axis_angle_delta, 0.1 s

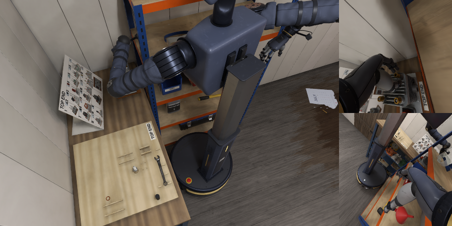R 17 -467 242, 0 0 -100, 13 99 0, 96, tips 15 -12 123, 21 106 124, 4 106 125, -13 107 122, -28 104 102. L 623 207 189, 0 -1 -100, -100 -7 0, 29, tips 15 -24 124, 24 -69 126, 6 -69 125, -10 -40 66, -21 -39 60. Base. Camera -430 560 1135, 47 -30 -83, -59 -81 -4

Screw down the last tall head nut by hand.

right position: 0.0 0.0 0.0; thumb: 0.0 0.0 0.0; index: 0.0 0.0 0.0; middle: 0.0 0.0 0.0; ring: 0.0 0.0 0.0
left position: 0.0 0.0 -0.2; rotation: 0.27 0.19 0.94 1.0; gripper: 3.0; thumb: 0.0 0.0 0.0; index: 0.0 -0.1 0.0; middle: 0.0 0.1 0.0; ring: 0.0 0.0 0.0; little: 0.0 0.0 0.0
base: 0.0 0.0 0.0
